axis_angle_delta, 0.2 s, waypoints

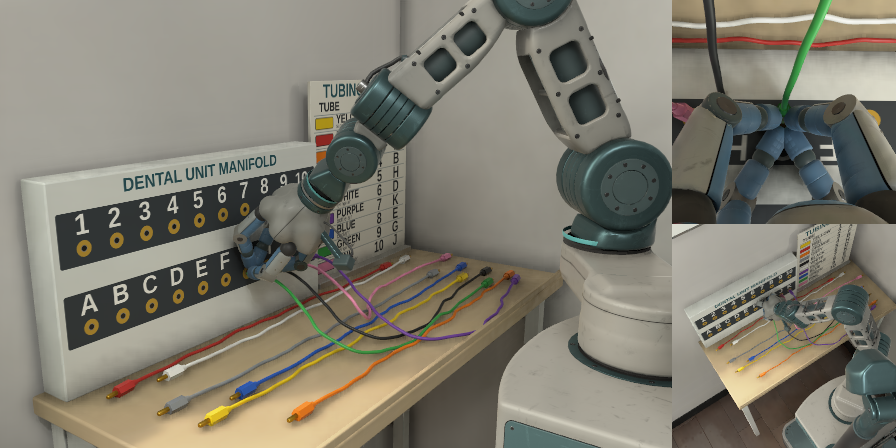R 608 24 923, 70 1 -71, 49 72 49, 6, tips 0 -16 156, 14 0 156, 0 9 152, -9 0 152. Camera -70 745 1212, 58 -79 -23, -81 -59 -1

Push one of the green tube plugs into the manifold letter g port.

position: 1.3 0.0 0.2; rotation: 0.16 -0.99 0.00 1.1; gripper: 0.0; thumb: 0.0 2.0 -1.2; index: -3.1 0.0 -2.2; middle: 0.0 -2.3 -1.7; ring: 2.3 0.0 -1.7
